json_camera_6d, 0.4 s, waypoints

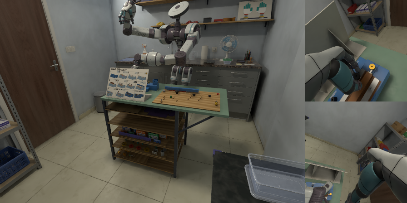R -247 -786 1526, 4 91 41, -62 34 -70, 119, tips 21 -14 152, 30 130 154, 6 130 155. L -218 -229 1703, 11 87 48, 70 -41 58, 29, tips 21 -32 154, 34 -81 155, 9 -81 154. Base. Camera 1395, -4 -91 -41
{"right": {"position": [-0.247, -0.786, 1.526], "rotation": [0.780, 0.230, -0.583, -0.625, 0.343, -0.701], "gripper": 0.119, "thumb": [0.021, -0.014, 0.152], "index": [0.030, 0.130, 0.154], "middle": [0.006, 0.130, 0.155]}, "left": {"position": [-0.218, -0.229, 1.703], "rotation": [-0.701, -0.274, 0.659, 0.704, -0.414, 0.577], "gripper": 0.029, "thumb": [0.021, -0.032, 0.154], "index": [0.034, -0.081, 0.155], "middle": [0.009, -0.081, 0.154]}, "base": [0.000, 0.000, 0.000]}

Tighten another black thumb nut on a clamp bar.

{"right": {"position": [-0.247, -0.787, 1.526], "rotation": [0.780, 0.229, -0.583, -0.625, 0.342, -0.702], "gripper": 0.119, "thumb": [0.021, -0.014, 0.152], "index": [0.030, 0.130, 0.154], "middle": [0.006, 0.130, 0.155]}, "left": {"position": [-0.220, -0.228, 1.703], "rotation": [-0.995, 0.001, 0.103, 0.088, -0.502, 0.861], "gripper": 0.025, "thumb": [0.021, -0.035, 0.154], "index": [0.034, -0.080, 0.155], "middle": [0.009, -0.081, 0.155]}, "base": [0.000, 0.000, 0.000]}
